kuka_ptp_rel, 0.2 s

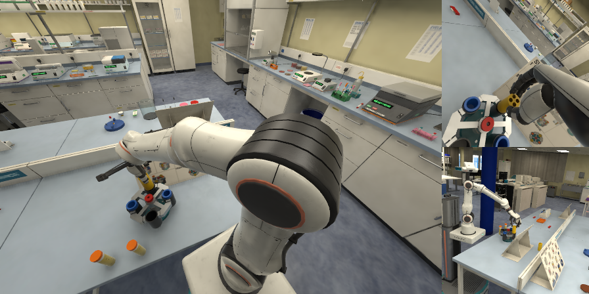R joints -26 -5 124 -26 30 19, 532 222 208, 0 0 -100, 97 23 0, 34, tips 21 39 176, 34 94 178, 9 95 178, -14 61 80, -31 59 72. Torso joints 537. Base. Camera 13 116 759, 63 -37 -68, -50 -86 0

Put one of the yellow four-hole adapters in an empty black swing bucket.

PTP_REL {A1 -0.02, A2 0.51, A3 0.49, A4 -0.42, A5 -1.09, A6 1.08}
GRIP(19.0)
